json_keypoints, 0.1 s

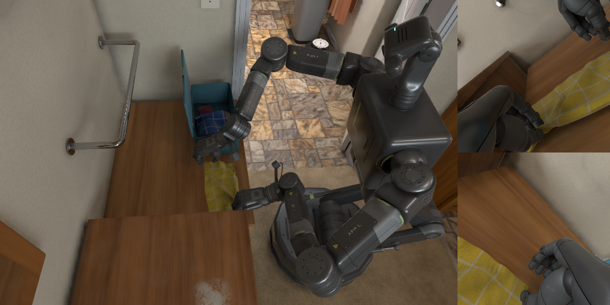R 600 -49 63, 1 -10 -99, 99 11 0, 34, tips 15 22 124, 21 71 125, 4 71 125, -12 72 122, -27 74 110. L 482 129 30, 37 5 -93, -92 -14 -37, 0, tips 15 -37 125, 22 -51 126, 3 -49 126, -13 -47 122, -28 -49 109. Base. Camera 544 628 1021, -2 -60 -80, -100 -1 3
{"right": {"points": [598.2, -36.6, 182.1, 572.8, -51.8, 62.7, 626.5, -46.0, 62.8], "thumb": [14.9, 22.3, 124.3], "index": [20.8, 71.4, 125.2], "middle": [3.7, 71.2, 125.2], "ring": [-12.3, 71.6, 121.9], "little": [-27.4, 73.9, 109.6]}, "left": {"points": [438.5, 123.1, 141.6, 473.2, 127.7, 26.4, 491.6, 130.4, 33.8], "thumb": [14.5, -36.8, 125.2], "index": [22.2, -51.0, 125.6], "middle": [3.3, -48.9, 126.3], "ring": [-12.7, -47.1, 121.5], "little": [-27.9, -48.7, 109.3]}, "base": [0.0, 0.0, 0.000]}

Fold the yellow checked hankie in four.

{"right": {"points": [597.3, -37.3, 180.3, 572.1, -52.6, 60.9, 625.7, -46.4, 60.9], "thumb": [15.1, 22.1, 124.3], "index": [20.8, 71.5, 125.1], "ring": [-12.2, 70.1, 121.9], "little": [-27.4, 72.5, 109.6]}, "left": {"points": [438.5, 123.0, 141.6, 473.3, 127.6, 26.4, 491.7, 130.3, 33.8], "thumb": [18.4, -66.6, 112.6], "index": [19.6, -36.0, 118.9], "middle": [4.7, -39.5, 121.3], "ring": [-12.7, -47.9, 121.5], "little": [-27.6, -49.5, 109.4]}, "base": [0.1, 0.0, 0.000]}
